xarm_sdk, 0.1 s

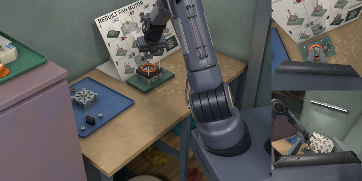R 349 -121 489, 55 83 -7, 78 -48 39, 110. L 570 249 127, 44 2 -90, 5 -100 0, 15. Base. Camera -668 588 857, 80 -18 -58, -25 -97 -5
right.set_servo_cartesian([348.8, -121.3, 488.7, 100.1, -66.5, 137.5])
right.set_gripper_position(850)
left.set_servo_cartesian([570.2, 248.7, 127.5, -179.8, -26.1, 2.5])
left.set_gripper_position(115)
base.move(0.0, 0.0, 0.0)

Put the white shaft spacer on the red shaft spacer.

right.set_servo_cartesian([348.9, -121.3, 488.7, 100.0, -66.4, 137.6])
left.set_servo_cartesian([569.4, 248.7, 121.6, -179.8, -26.1, 2.5])
left.set_gripper_position(68)
